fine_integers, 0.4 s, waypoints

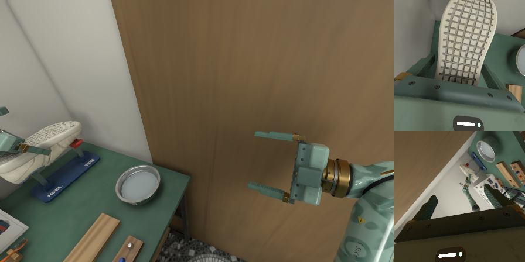R 402 -89 1140, 34 92 -20, -55 2 -84, 110. L 488 664 995, 53 -14 -84, -28 -96 -1, 110. Base. Head 8 39. Camera 136 12 1428, 77 11 -63, 14 -99 0
40178,-8939,113981,-15978,7770,1343,10993,48803,66383,99482,29162,-4220,8737,10961,0,0,0,1384,6820

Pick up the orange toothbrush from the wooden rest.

40216,-8976,113927,-15980,7772,1344,10993,47153,66848,102132,29071,-4220,8833,10961,3,6,-7,1287,6821
